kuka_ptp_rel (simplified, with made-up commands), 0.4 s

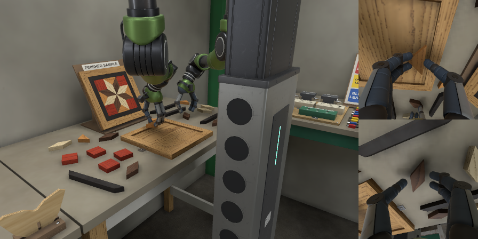R joints 35 -6 86 38 -93 71, 375 -345 42, 0 0 -100, -32 -95 0, 45, tips 0 -32 145, 12 31 146, -12 31 146. L joints -56 0 82 -37 -62 -113, 359 -92 56, -1 0 -100, 100 -1 -1, 22, tips 0 20 145, 12 -20 147, -12 -20 147. Torso joints 838. Base. Camera -352 642 426, 58 -74 -34, -79 -61 -1

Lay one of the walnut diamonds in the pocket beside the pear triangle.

R: PTP_REL {A1 -0.18, A2 0.56, A3 -3.18, A4 0.00, A5 2.17, A6 -1.49}
L: PTP_REL {A1 0.86, A2 0.88, A3 -2.83, A4 1.22, A5 1.86, A6 -0.50}
L: GRIP(7.4)
